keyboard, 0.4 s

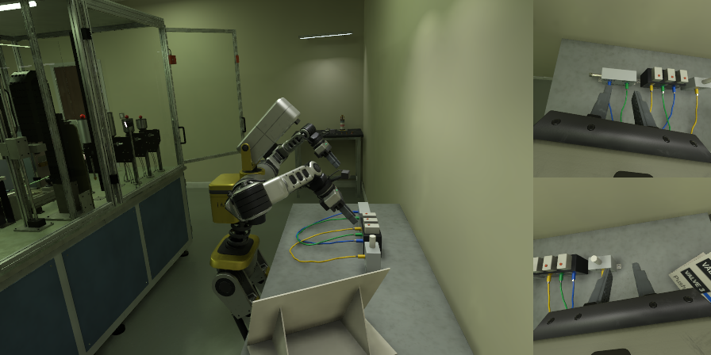R 253 448 1057, 64 76 -5, -8 1 -100, 36. L 308 398 1589, 61 77 -21, -33 0 -95, 36. Base. Camera 704, -2 27 96, 100 7 0

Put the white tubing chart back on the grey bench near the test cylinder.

R> a10 r26 s54 q1
